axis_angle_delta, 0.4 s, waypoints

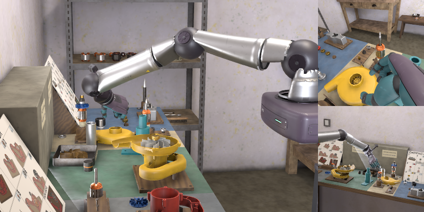R 547 -520 128, 16 -64 -75, -97 -23 -1, 26, tips 16 18 124, 15 75 126, 6 43 74, -10 40 66, -21 39 59. Base. Camera 684 1329 604, -16 -96 -23, -99 16 1

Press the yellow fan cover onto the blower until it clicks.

position: 0.1 -0.3 -0.4; rotation: -0.65 -0.44 0.61 0.4; thumb: 0.0 0.0 0.0; index: 0.0 0.0 0.0; middle: 0.0 0.0 0.0; ring: 0.0 0.0 0.0; little: 0.0 0.0 0.0
base: 0.0 0.0 0.0
